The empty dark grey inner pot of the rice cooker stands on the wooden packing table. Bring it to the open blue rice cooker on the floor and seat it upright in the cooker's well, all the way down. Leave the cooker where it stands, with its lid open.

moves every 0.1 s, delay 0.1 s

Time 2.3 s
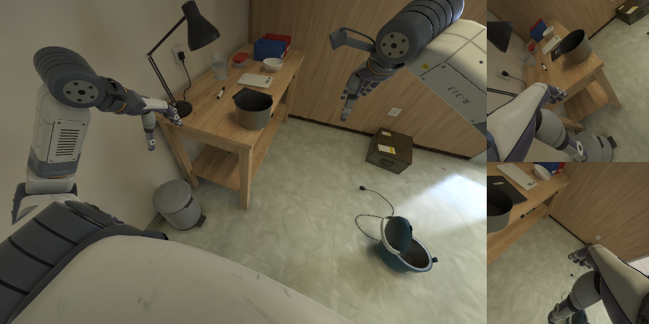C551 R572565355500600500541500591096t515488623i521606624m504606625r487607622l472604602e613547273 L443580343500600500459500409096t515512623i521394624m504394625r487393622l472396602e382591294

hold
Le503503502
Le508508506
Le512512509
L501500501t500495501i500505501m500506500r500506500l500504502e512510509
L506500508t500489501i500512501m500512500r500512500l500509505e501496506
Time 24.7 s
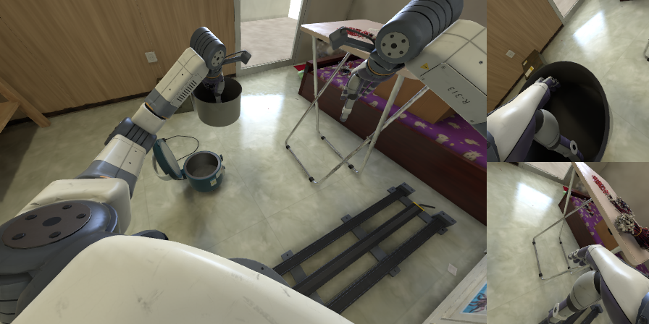C551 R572566355500600500541500591096t515488623i521606624m504606625r487607622l472604602e613547273 L475591396502599490516490402096t509515618i521370606m504370609r488369604l470378587e420581333

L473546502499494499500
L472549502499493499500
L472549502499493499500m498488491
L472549502499493499500
L472549503499492499500e481510482
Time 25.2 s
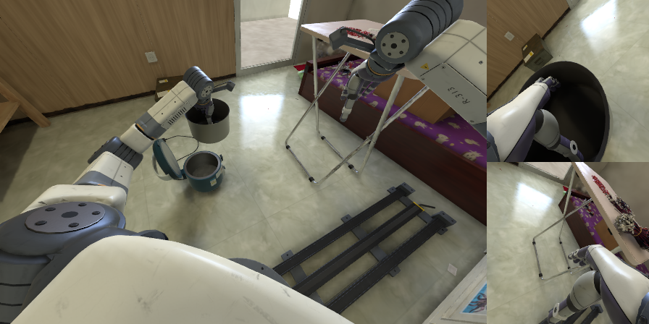C551 R572566355500600500541500591096t515488623i521606624m504606625r487607622l472604602e613547273 L462616397505599488527487405096t509515618i521370606m504370609r488369604l470378587e408590324

L472549503499492499500t517542461
L472549502499493499500
L472549502499493499500
L473550502499494499500m498488490
L476550502499495500500
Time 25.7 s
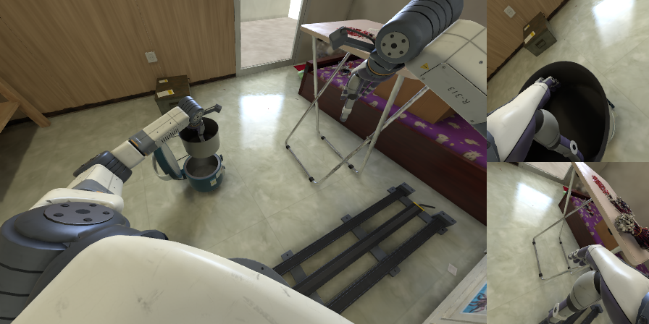C551 R572566355500600500541500591096t515488623i521606624m504606625r487607622l472604602e613547273 L448641398509599486538484409096t509515618i521370606m504370609r488369604l470378587e402595316

L479549502500496500500
L485545501
L490540500
L495531500t517542461
L498522500l491486470
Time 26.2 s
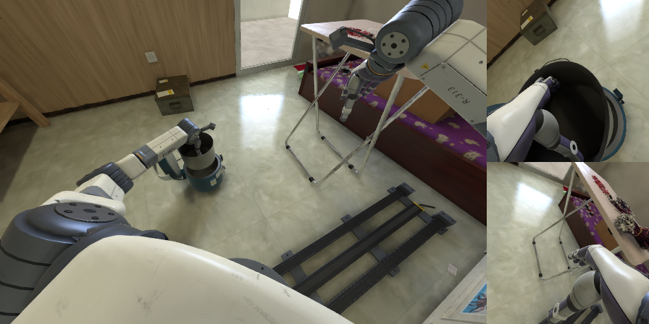C551 R572566355500600500541500591096t515488623i521606624m504606625r487607622l472604602e613547273 L440663399510599486541483410096t509515618i521370606m504370608r488369604l470378586e403601312

L500512500m498487491
hold
hold
hold
L501504501e501499502
L501511502
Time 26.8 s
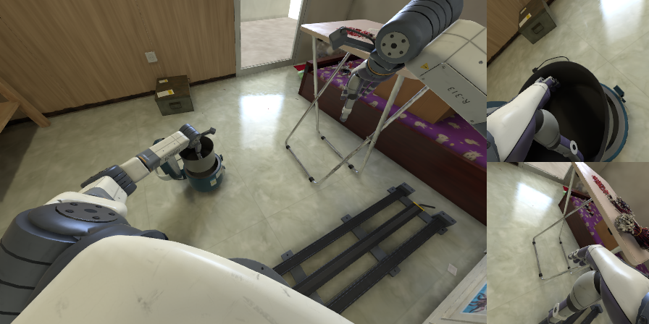C551 R572566355500600500541500591096t515488623i521606624m504606625r487607622l472604602e613547273 L440666399510599487541484410096t509515618i521370606m504370608r488369604l470378586e404602312

L501518503
L501522502499500500500t517542461
L501526501m498487491
L500528501
L500531500
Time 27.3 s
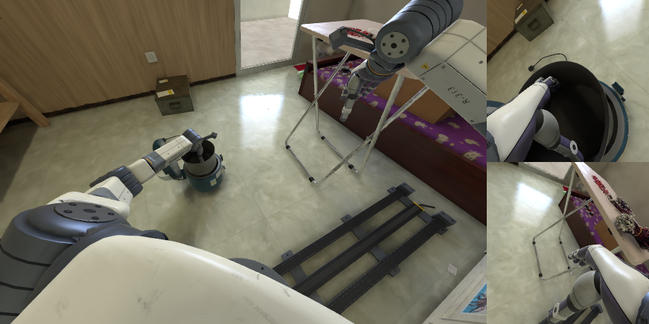C551 R572566355500600500541500591096t515488623i521606624m504606625r487607622l472604602e613547273 L441676400510598485541483411096t509515618i521370606m504370608r488369604l470378586e409605312

L500531500
L500532499m498487491
L500531500
L500530500l492486471
L500527500
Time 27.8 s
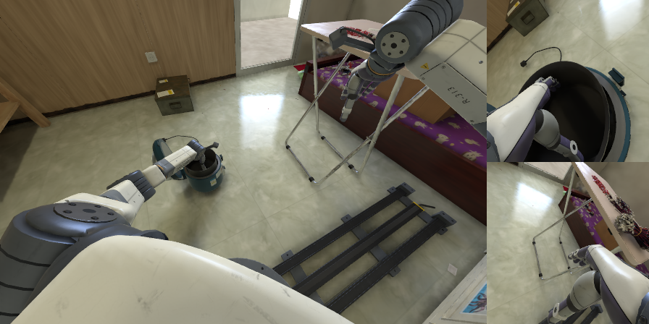C551 R572565355500600500541500591096t515488623i521606624m504606625r487607622l472604602e613547273 L441694400510598485541482411096t509515618i521370606m504370609r488369604l470378586e419611313

L500523500
L500519500
L500514501
L500510501
hold
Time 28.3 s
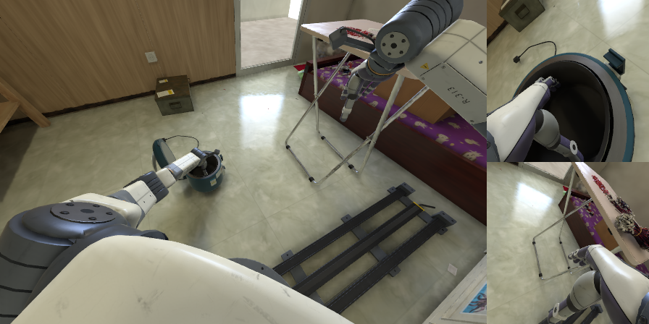C551 R572566355500600500541500591096t515488623i521606624m504606625r487607622l472604602e613547273 L441704400510598486541483411096t509515618i521370606m504370609r488369604l470378586e426613314

L500502499t517542461
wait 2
Lm499487490
hold
Lt512532480i500506506m500499501r500507506l500493490
Lt508515496i500512511m500510509r500513510l502504505
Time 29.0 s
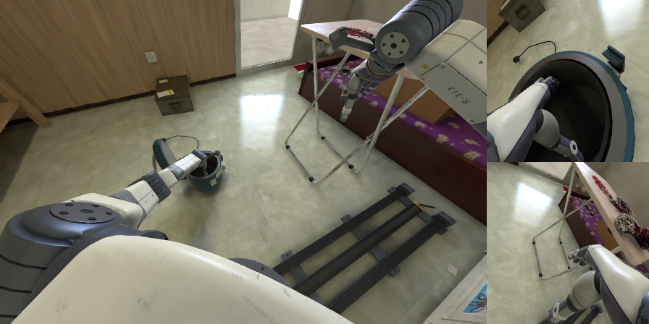C551 R572566355500600500541500591096t515488623i521606624m504606625r487607622l472604602e613547273 L441705400510599486541483410096t509515618i521371607m503370609r488369605l470378586e426613314

Lt506508499i500511509m500511509r500513510l502507508
L500502499t504504499i500513509m500513509r500513509l501510509
Lt502500500i500513508m500514508r499512507l500511509
Lt501500500i500507504m500511506r499505503l500507505
Lt501498501i500506503m500505503r500504502l500504503
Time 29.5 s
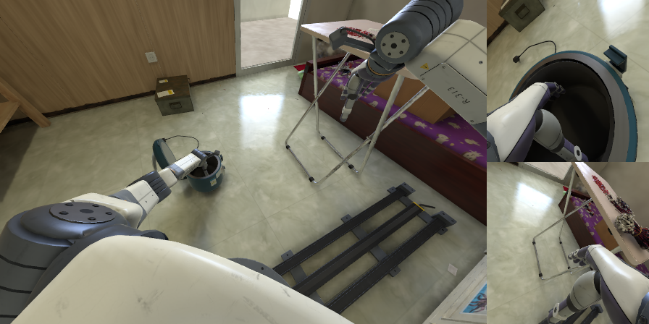C551 R572566355500600500541500591096t515488623i521606624m504606625r487607622l472604602e613547273 L441705400510599486541483410096t514518620i521387621m504386621r488387618l472389598e426613315

Lt501497502i500502501l500502501
Lt501484504i500514505m500506501l500502501
Lt501459503i499525505m500515502r500501501
L500499500t500504498i500498499m500500501
L500492500t500514498m500494500
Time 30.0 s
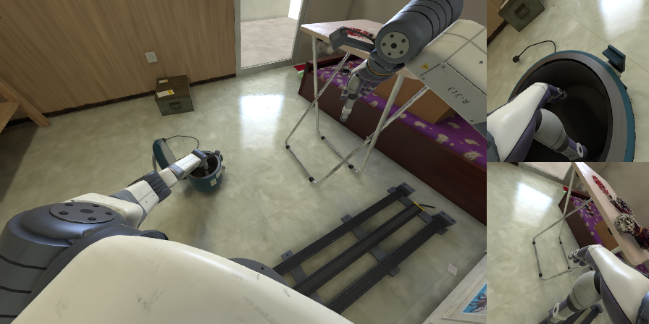C551 R572565355500600500541500591096t515488623i521606624m504606625r487607622l472604602e613547273 L441705400510598486541483411071t516492625i520410628m504401626r488391621l472395601e426613314

L500483500l500500501
L499473501t500506499e477492497
L500465501
L500457500
L501451500500500500500
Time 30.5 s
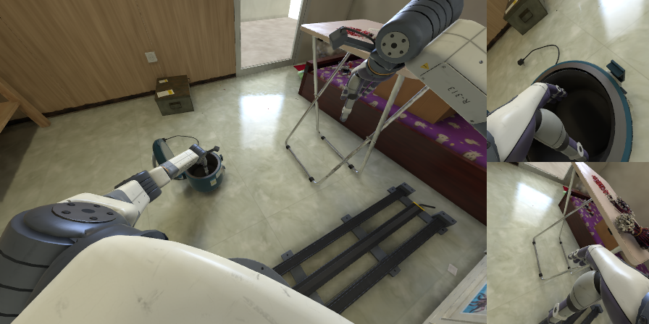C551 R572565355500600500541500591096t515488623i521606624m504606625r487607622l472604602e613547273 L441693400509599486541483411096t515513623i521393623m504392625r488392621l472395602e416609313

L500447500l500499500
L500446499
L502446495
L505448490e479481500
L508452482e478481497
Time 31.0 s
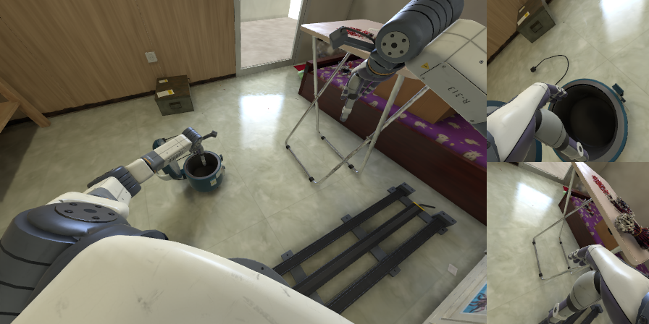C551 R572565355500600500541500591096t515488623i521606624m504606625r487607622l472604602e613547273 L441669399509599487542484411096t515513623i521393623m504392625r488392621l472396602e406603312

L511456475
L514462468
L516467465
L515472466
L514476470
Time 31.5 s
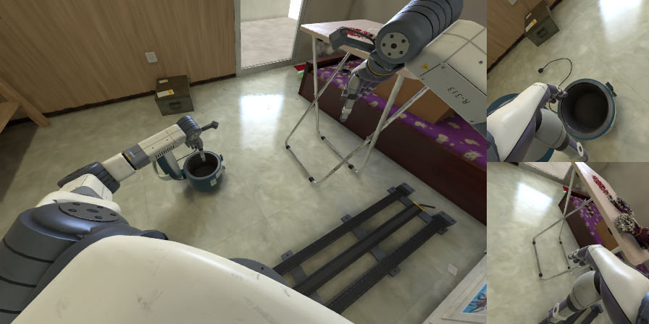C551 R572566355500600500541500591096t515488623i521606624m504606625r487607622l472604602e613547273 L448646384509599487542484410096t515513623i521393623m504392625r488392621l472396602e394595308

L511481476
L508487483
L504493491
hold
hold
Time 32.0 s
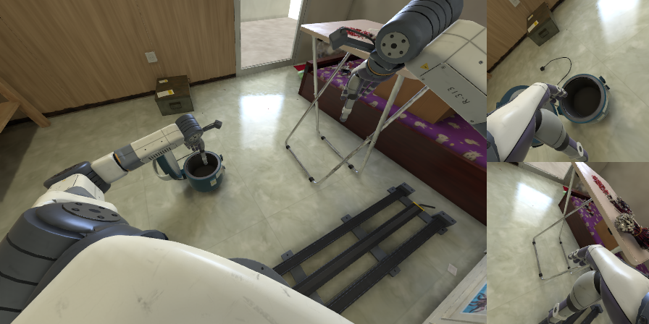C551 R572566355500600500541500591096t515488623i521606624m504606625r487607622l472604602e613547273 L452639375509599487542484411096t515513623i521393623m504392625r488392621l472396602e392593307

L500500500
hold
hold
hold
hold
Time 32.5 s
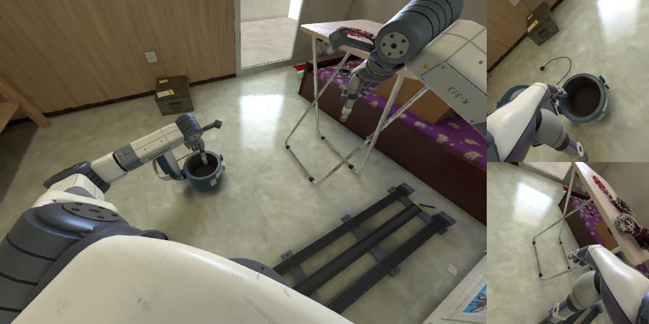C551 R572566355500600500541500591096t515488623i521606624m504606625r487607622l472604602e613547273 L452639375509599486542483411096t515513623i521393623m504392625r488392621l472396602e392593307

hold
hold
